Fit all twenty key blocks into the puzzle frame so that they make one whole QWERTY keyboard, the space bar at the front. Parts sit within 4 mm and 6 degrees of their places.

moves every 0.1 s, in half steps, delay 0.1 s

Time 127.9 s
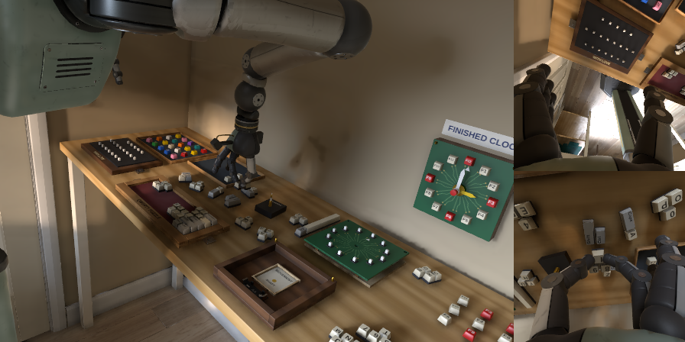C522 R499606487497600505435494576010t500484644i523581644m500512646r477581644e540502428 L393557540499600499587501451126t500576645i523426647m500426647r477426647e336446508

R402502438499498503500
R402500438i500498501r500498501
R413502445
R424506452
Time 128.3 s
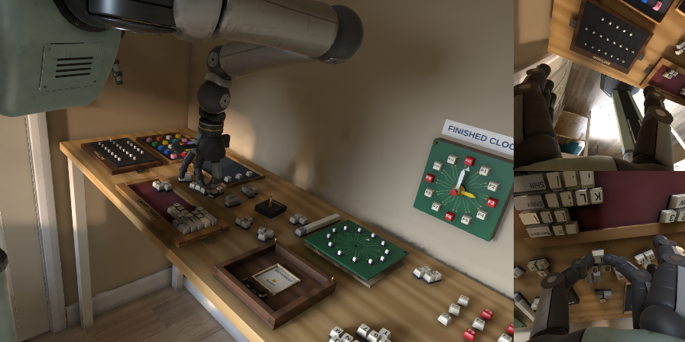C522 R478606474496600505435494576010t500484644i523578645m500512646r477580644e538505431 L393557540499600499587501451126t500576645i523426647m500426647r477426647e336446508

R449508466
R466506479
R484504489500498500500
R496502493500496500500
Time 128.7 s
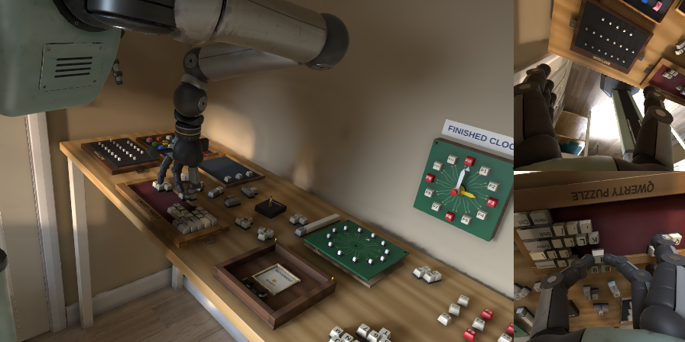C522 R468608467496600505435494576010t500484644i523578645m500512646r477579645e533509437 L392557540499600499587501451126t500576645i523426647m500426647r477426647e336446508

hold
hold
hold
R500504500
R500510500
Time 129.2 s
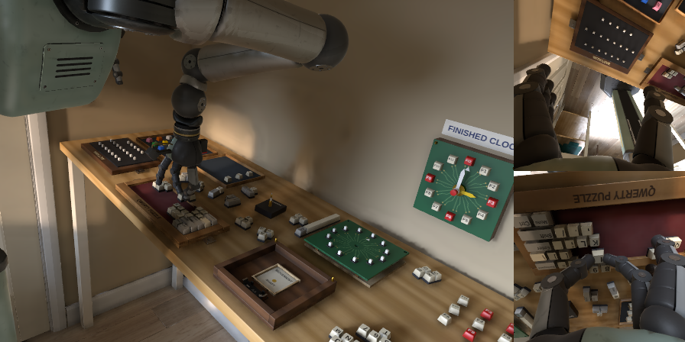C522 R468608467496600504434494575010t500484644i523578645m500512646r477579645e533509437 L393557540499600499587501451126t500576645i523426647m500426647r477426647e336446508

R501516497
R501518497
R501516497500502500500e497506502
R501512497e498500504
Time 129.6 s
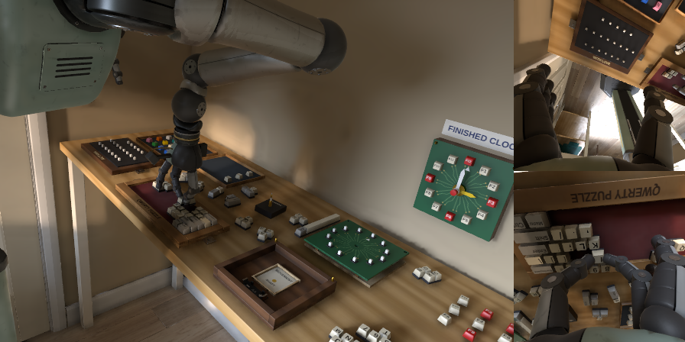C522 R468611467496600504434494575010t500484644i523578645m500512646r477579645e533511437 L393557540499600499587501451126t500576645i523426647m500426647r477426647e336446508

R500508500e498504501
R500504500e500502500
Re500500500
hold
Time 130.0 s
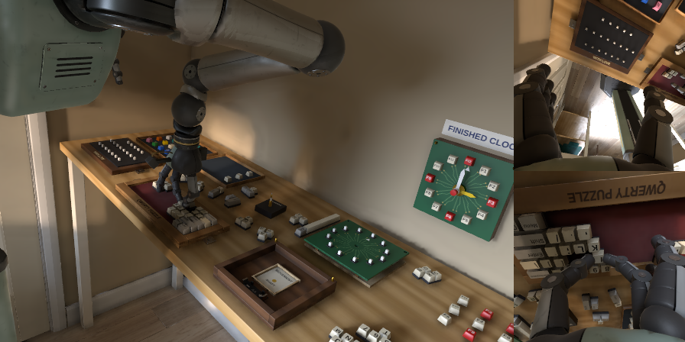C522 R468613468496600504434494575010t500484644i523578645m500512646r477579645e532512437 L393557540499600499587501451126t500576645i523426647m500426647r477426647e336446508

hold
Rt500504499m500495498
Rt500499500m500499500
Rm500501500
hold
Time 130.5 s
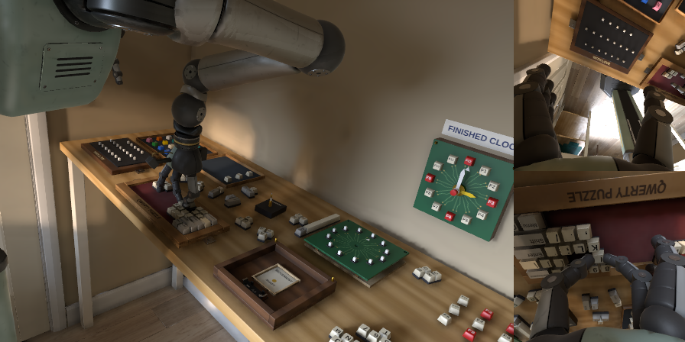C522 R468613468496600504434494575011t500484645i523578645m500513646r477579645e532512437 L393557540499600499587501451126t500576645i523426647m500426647r477426647e336446508

Rt500499500m500501500
R501498497m500501500
R501490497t500495500i500502499m500505500r500502499
R502482499t500491500i500513493m500509500r500512493
R508470498500494500500t500489500i500516491m500512500r500514492
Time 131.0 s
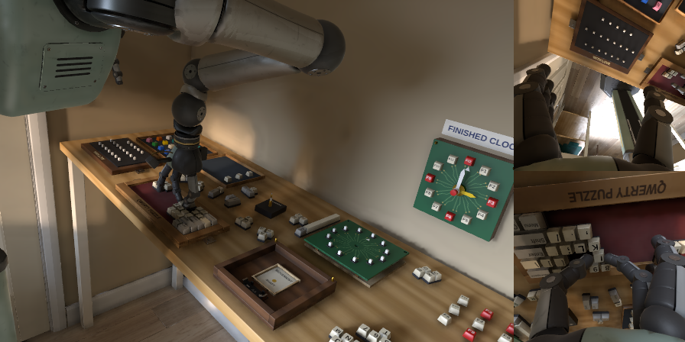C522 R468613468496600504434494575016t500482645i523578645m500515646r477579645e533511437 L393557540499600499587501451126t500576645i523426647m500426647r477426647e336446508

R517462497500488500500t500487500i500516490m500513500r500514492
R534460498500480500500t500488500i500513491m500512500r500513491
R553468498500470500500t500492500i500510493r500510492
R569480498500462500500i500506495m500505500
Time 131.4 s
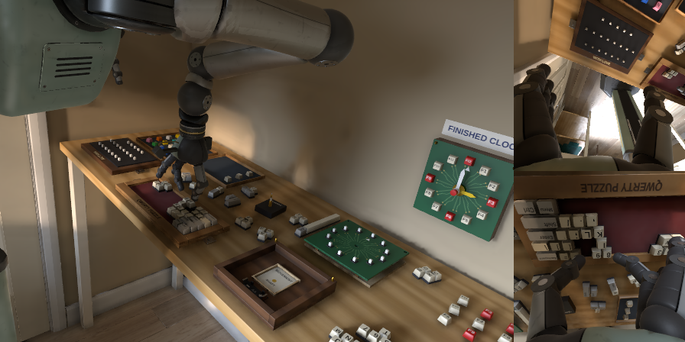C522 R472606468496600504428494569043t500469645i523596635m500529646r477596635e536506434 L392557540499600499587500451126t500576645i523426647m500426647r477426647e336446508

R580490496499456498500
R585496498499452498500i500502498r500502498
R583498499497450499500e522480456
R583498499499450498500e518474461
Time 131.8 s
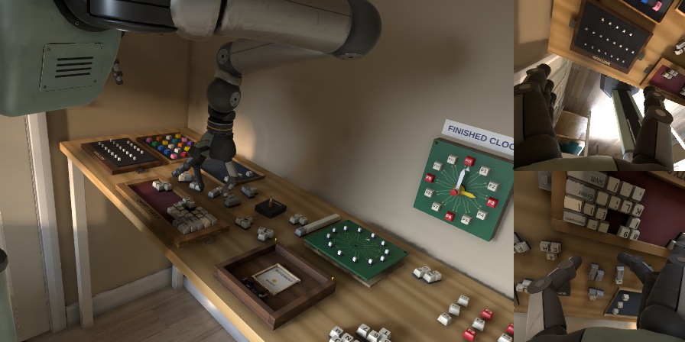C522 R488603468495600503410495543051t500465645i523600631m500534646r477602630e543501422 L393557540499600499587501451126t500576645i523426647m500426647r477426647e336446508

R583498499499450498500i500503497e517480462 Le504500502
R583498499500450500500e515488463
R586498499499450498500e513488471
R585498498499450498500e509488476
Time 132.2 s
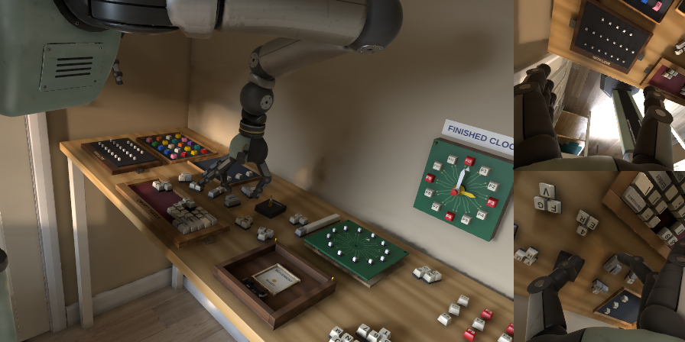C522 R507603468495600500400495507051t500465645i523601631m500534646r477602629e547497413 L393557540499600499587501451126t500576645i523426647m500426647r477426647e336447508

R583500499499450498500e507490481
R583508499499450498500e504490491
R582516500502450499500
R574522499502456499500
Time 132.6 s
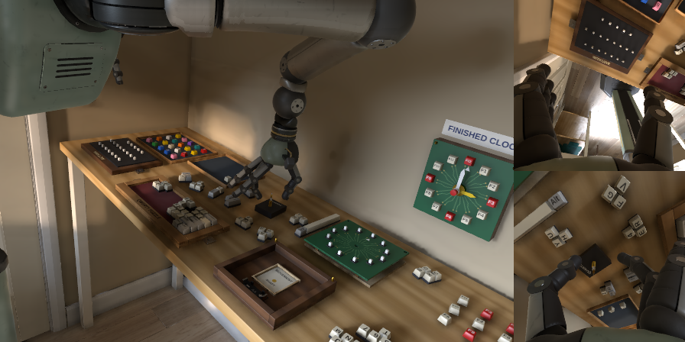C522 R526604469496600498405496469051t500465645i523600631m500534646r477602629e549494408 L393557540499600500587501451126t500576645i523426647m500426647r477426647e336446508

R564526498499462498500
R546524498499472498500
R525518499502484499500
R509510499502492499500
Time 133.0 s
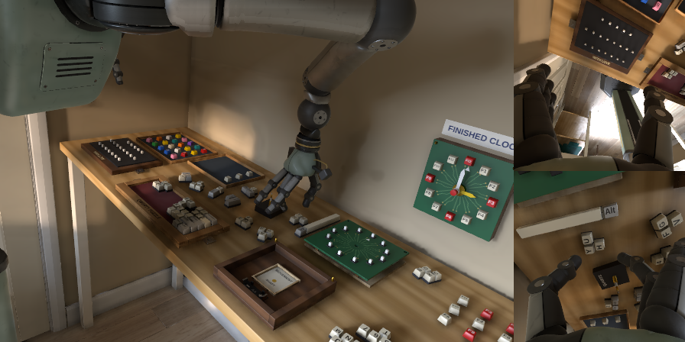C522 R540609469496600498417496444051t500465645i523600631m500534646r477602629e549495408 L393557540499600500587501451126t500576645i523426647m500426647r477426647e336446508

hold
hold
hold
R499498498
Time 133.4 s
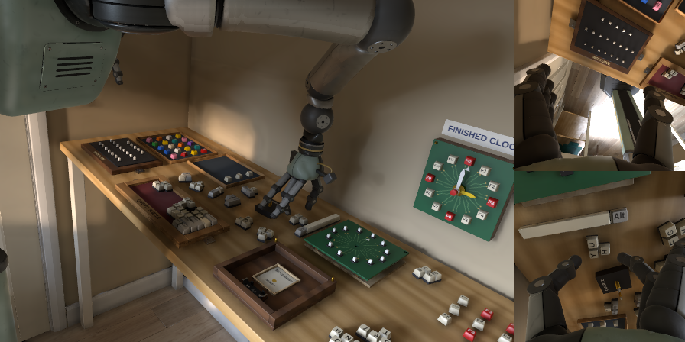C522 R541611469497600498419496441051t500465645i523600631m500534646r477602629e549496408 L393557540499600500587501451126t500576645i523426647m500426647r477426647e336446508

Rt500502500i500502498m500498500
R499508498t500505500m500495500
R499518498t500509500m500492500
R499522498499502498500t500511500m500490500
R499520498t500501500m500498500
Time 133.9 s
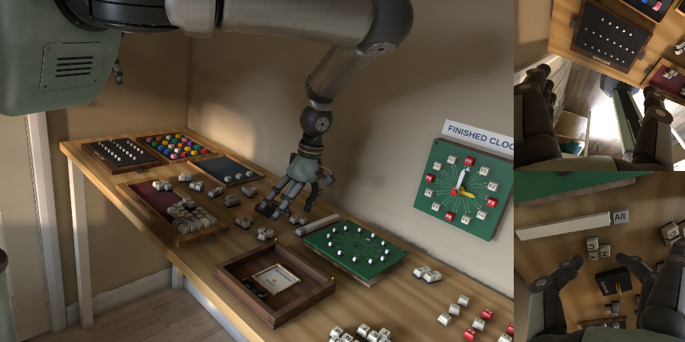C522 R541613469497600498419496441044t500468645i523600632m500530646r477602629e549497409 L393557540499600500587501451126t500576645i523426647m500426647r477426647e336446508

R496512498500502500500t500505499i500502499m500493499r500498502
Rt500502500i500503497m500498500r500501500
R499498498t500505500m500496500
Rt500501500m500499500
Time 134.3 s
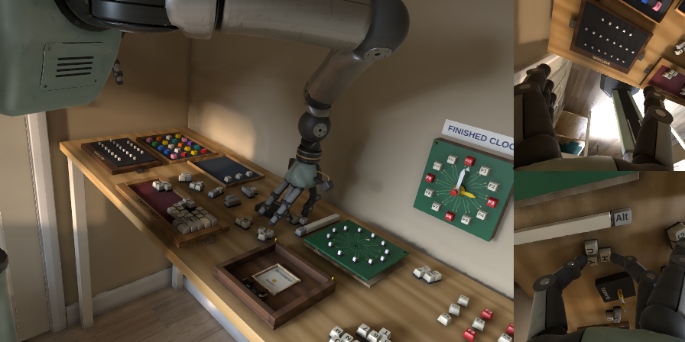C522 R541616469497600498418496442032t500474645i523601631m500523646r477602630e548499410 L393557540499600499587501451126t500576645i523426647m500426647r477426647e336446508

Rt500503499i500499501m500493498r500499501
R499496498t500506498i500494505m500488496r500496503
R497488499t500508498m500487496r500493506
R495478499t500509497i500494505
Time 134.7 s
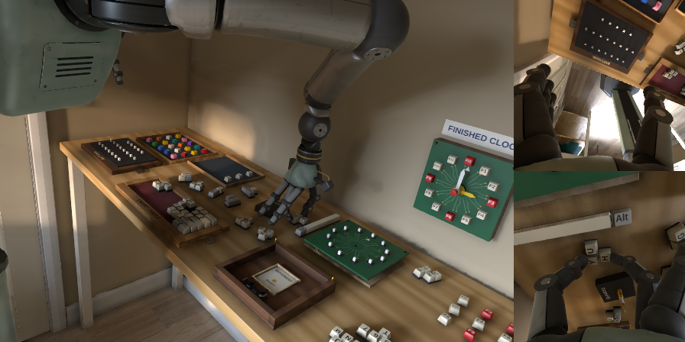C522 R541616469497600498418496442029t500475645i523601631m500522646r477601631e548499410 L393557540499600500587501451126t500576645i523426647m500426647r477426647e336446508

R478460499500498500500i500494505m500488497r500494505
R458444500i500493505r500493505
R429438503500498500500t500508498i500493505e498468508 Le505500501
R407444505500496500500i500493504m500487496e494468520
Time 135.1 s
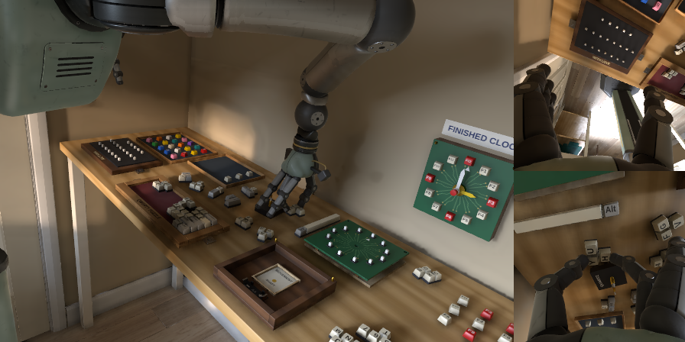C522 R537608469497600498419497442028t500476644i523593637m500522646r477593637e549495408 L393557540499600499587501451126t500576645i523426647m500426647r477426647e336446508

R393458504i500493504r500497502
R384472505500496500500i500494503r500496502
R384488505500496500500i500494503
R382496506498496501500
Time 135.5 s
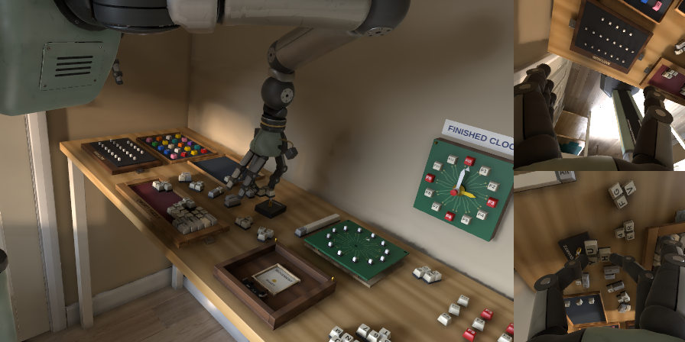C522 R514598470498600498420497439028t500475645i523585642m500522646r477588641e547490414 L393557540499600499587501451126t500576645i523426647m500426647r477426647e336446508

R381500504498496501500i500495502r500496502e466508575
R384500505500496500500i500496502r500495502e460508576
R384508505500496500500e451514581
R385518504501496502500r500496502e444520581
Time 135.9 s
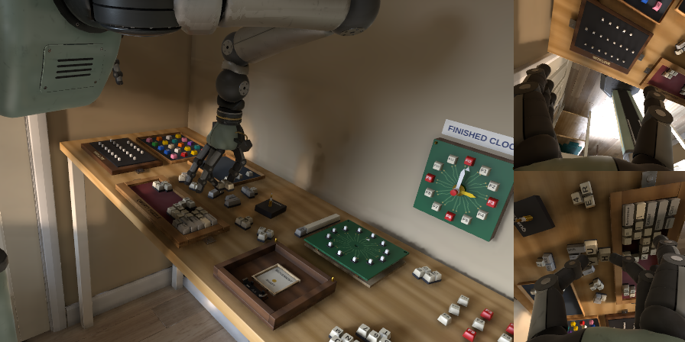C522 R488598471498600497422497437028t500475645i523579644m500522646r477583643e539492430 L393557540499600499587501451126t500576645i523426647m500426647r477426647e336447508

R395530505501496502500r500497502
R412536505500496500500
R436532502
R462522499
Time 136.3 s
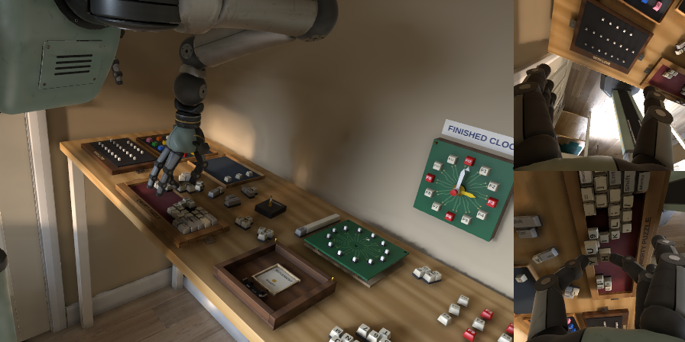C522 R465604472498600497424497435028t500475645i523578645m500522646r477579645e526498446 L392557540499600499587501451126t500576645i523426647m500426647r477426647e336446509

R484512496501498502500
hold
hold
R502498499
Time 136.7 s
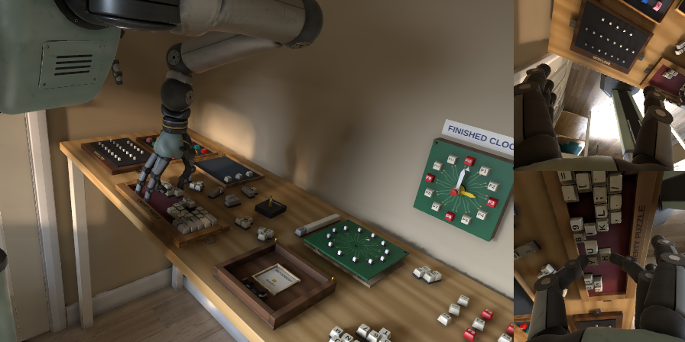C522 R460608472497600497425496434028t500475645i523578645m500522646r477578645e522501449 L392557540499600499587501451126t500576645i523426647m500426647r477426647e336446508

R500498500
hold
hold
R500502496
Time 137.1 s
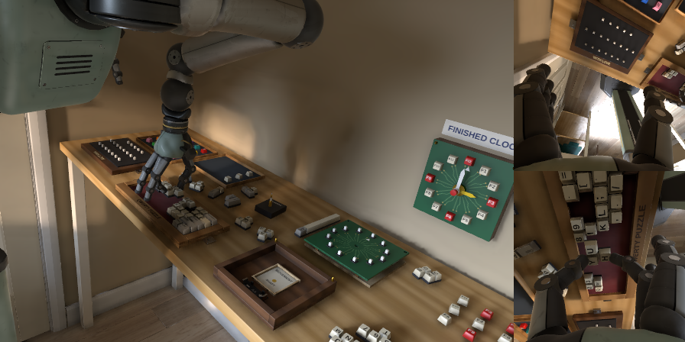C522 R460607472497600497425496434028t500475645i523578645m500522646r477578645e522501449 L392557540499600499587500451126t500576645i523426647m500426647r477426647e336446508

R498506497
R498512497
R499518498500498500500
R501518497
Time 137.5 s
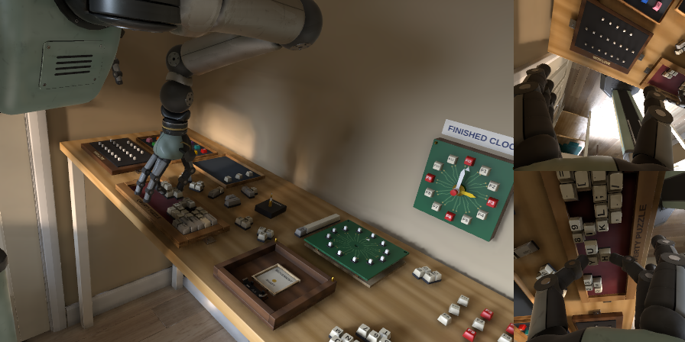C522 R459609472497600497425496434028t500475645i523578645m500522646r477578645e522503450 L392557540499600499587501451126t500576645i523426647m500426647r477426647e336446508

R501514497
R501510497
R501508497
R502506496
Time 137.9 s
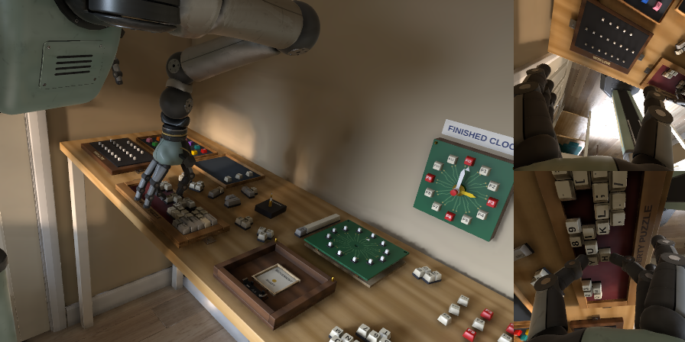C522 R459613472497600497425496433028t500475645i523578645m500522646r477578645e521505450 L392557540499600499587500451126t500576645i523426647m500426647r477426647e336446508

hold
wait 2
Rt500504499m500494498
R501500497500502500500t500499500m500499500
Rm500501500
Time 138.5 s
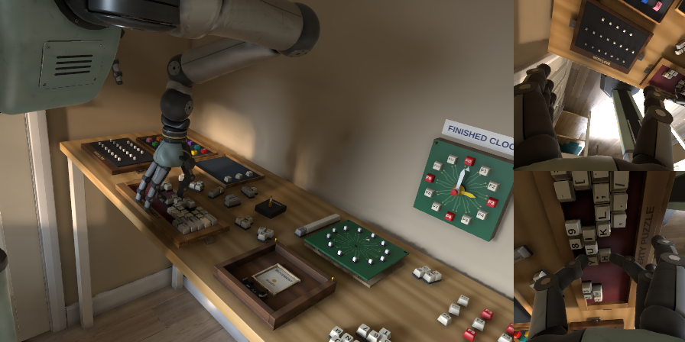C522 R460613472497600497425496433029t500475645i523578645m500522646r477578645e522506450 L392557540499600499587500451126t500576645i523426647m500426647r477426647e336446508

R501498497500500500500t500499500
Rt500499500m500501500
Rt500499500m500501500
R501492497t500495500i500502499m500505500r500502499
R501482497t500492500i500513493m500509500r500513493
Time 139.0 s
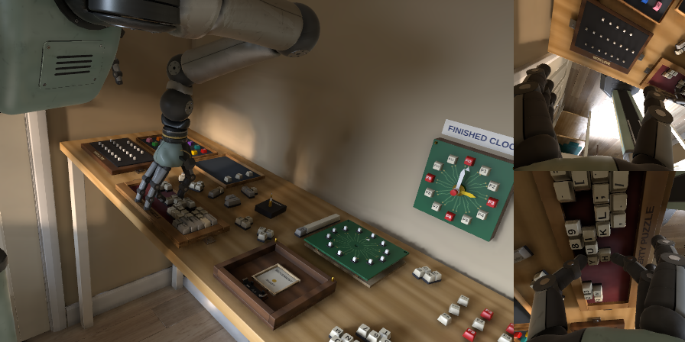C522 R460613472497600497425496434033t500473645i523578645m500524647r477578645e522506450 L392557540499600499587500451126t500576645i523426647m500426647r477426647e336446508

R502472503500498500500t500492500i500516490m500509500r500514492
R507468515500494500500i500516490r500513492
R517470532500486500500i500512491r500510493
R526476550500480500500i500509494r500510492
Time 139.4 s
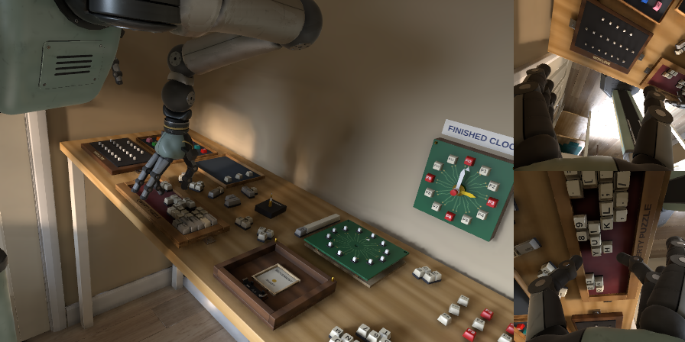C522 R461608475497600497427496431049t500466645i523594636m500533647r477593637e522502450 L392557540499600499587501451126t500576645i523426647m500426647r477426647e336446508

R534490571500474500500i500506495r500508494e487474513
R539504584500468500500i500504497r500505495
R539512584502468499500
R534518568502472499500r500502498
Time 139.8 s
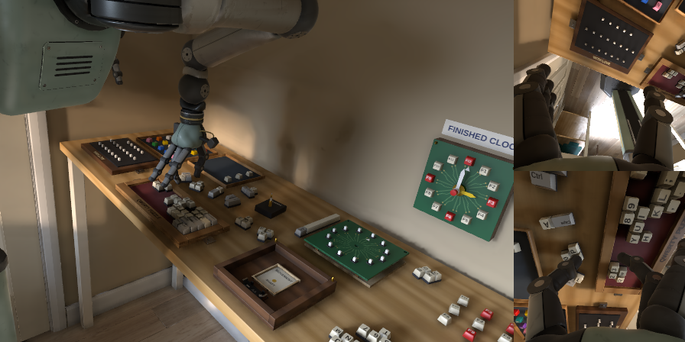C522 R468607491498600496443496418051t500465645i523602629m500534647r477600631e520497452 L392557540499600499587501451126t500576645i523426647m500426647r477426647e336446508

R525518548502480499500
R517514527500488500500
R507508512
Rr500504497
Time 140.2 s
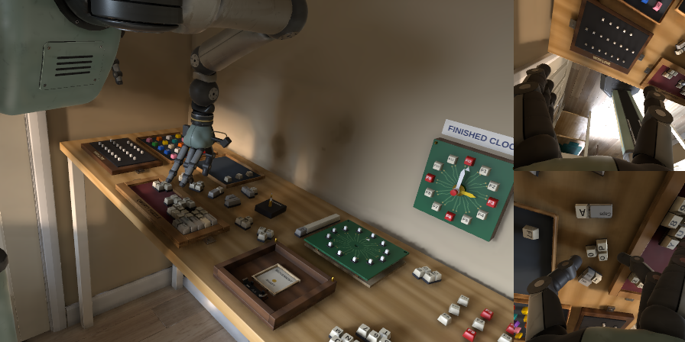C522 R473611501499600496455496411051t500465645i523603629m500534647r477600631e515498455 L392557540499600499587501451126t500576645i523426647m500426647r477426647e336446508

hold
Rr500502498
hold
hold
R501508497t500503500m500497500
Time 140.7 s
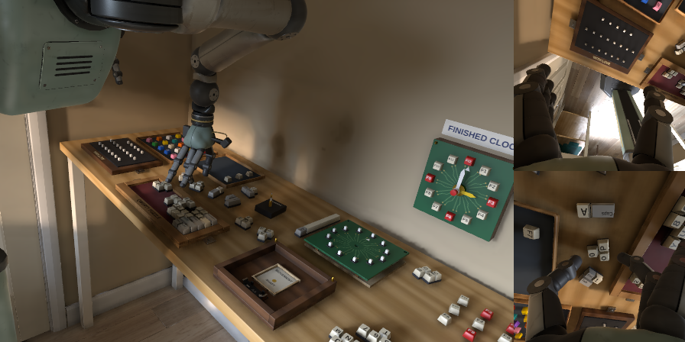C522 R472611501499600496455496411051t500465645i523603629m500534647r477603629e515499456 L392557540499600499587500451126t500576645i523426647m500426647r477426647e336446508

R501518497t500507500m500493500
R501522497503500501500t500510500m500490500
R502518499t500511500m500489500
R501510497t500503499m500495499r500499501
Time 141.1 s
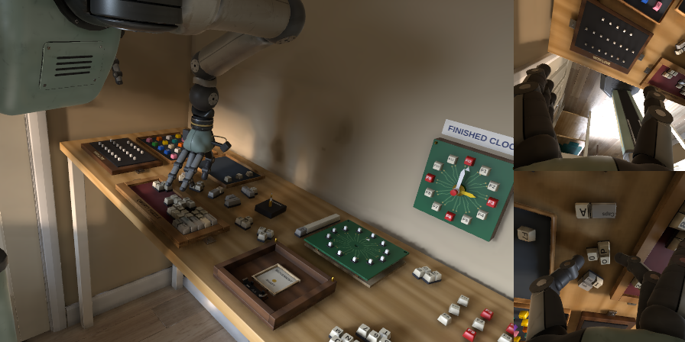C522 R472614501498600497455497411040t500470645i523603629m500528647r477603629e514501456 L392557540499600499587500451126t500576645i523426647m500426647r477426647e336446508

Rt500501500m500499500r500499500
R501500497t500502500m500497500
Rt500506499i500498501m500492498r500498502
Rt500509498i500495504m500487496r500497503
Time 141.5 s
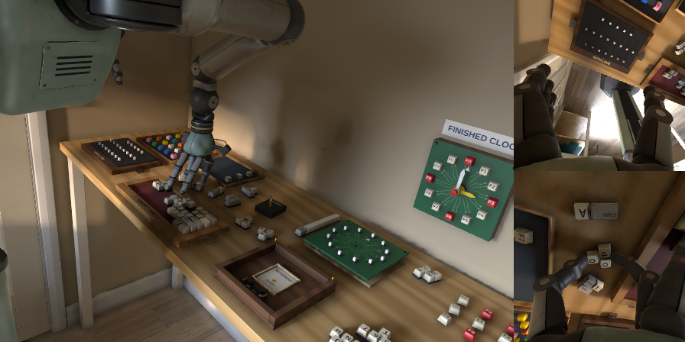C522 R472616501498600497455497411031t500474645i523603629m500523647r477601630e514502456 L392557540499600499587501451126t500576645i523426647m500426647r477426647e336446508

R501498497i500494505m500487496r500494505
R500490496t500509498i500494505m500487496r500494505
R500480493500502500500i500494505r500494505
R502470480500506500500i500493505r500493505
